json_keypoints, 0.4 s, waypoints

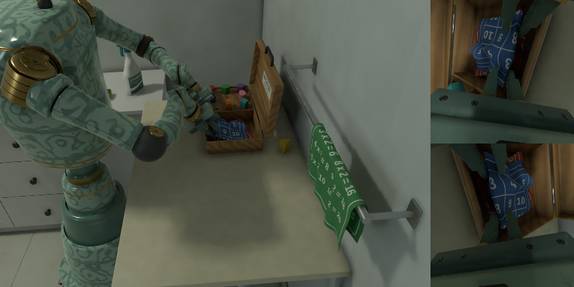R 492 26 56, 55 23 -80, 82 -1 57, 18. L 495 111 56, 55 -23 -80, -82 1 -57, 17. Base. Camera 439 -1035 805, 4 80 -60, 100 -7 -4
{"right": {"points": [426.0, -1.8, 152.1, 477.0, 26.1, 45.5, 507.9, 25.9, 66.8]}, "left": {"points": [429.3, 139.3, 152.6, 480.0, 111.6, 45.8, 510.9, 111.4, 67.1]}, "base": [0.0, 0.0, 0.000]}

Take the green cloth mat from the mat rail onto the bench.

{"right": {"points": [418.1, -5.1, 165.0, 469.0, 22.8, 58.4, 499.9, 22.6, 79.7]}, "left": {"points": [421.3, 142.6, 165.0, 472.1, 114.9, 58.3, 502.9, 114.6, 79.5]}, "base": [0.0, 0.1, 0.000]}
